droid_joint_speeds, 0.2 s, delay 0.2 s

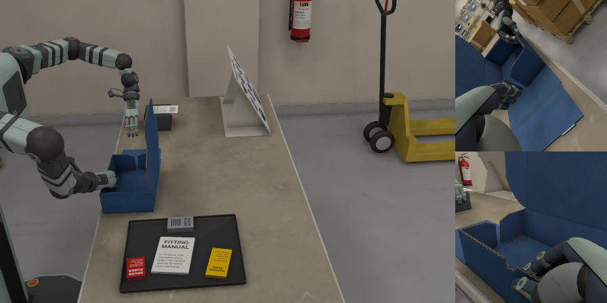R joints 94 32 20 120 -41 20 -49, 379 -29 59, -17 72 -68, 95 29 7, 0, tips 18 37 103, 17 46 104, 7 45 105, -10 40 101. L joints 71 71 98 94 60 -28 -148, 420 305 79, 0 -4 -100, -12 99 -4, 81, tips 12 29 92, 18 -107 92, 3 -108 93, -11 -108 90. Torso joints 825. Base. Camera 747 -1431 975, 3 86 -50, 100 -4 -1

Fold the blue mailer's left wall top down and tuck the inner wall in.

[0.51, -0.08, -0.03, 0.06, 0.55, -0.21, 0.87, 1.00, 0.000, 0.000, 0.000, 0.000, 0.000, 0.000, 0.000, 0.000, 0.000, 0.000, 0.000, 0.000, -0.02, -0.06, -0.25, -0.42, 0.04, -0.12, -0.52, 0.00, 0.000, 0.000, 0.000, 0.000, 0.000, 0.000, 0.000, 0.000, 0.000, 0.000, 0.000, 0.000, 0.000, 0.000, 0.000, 0.00]
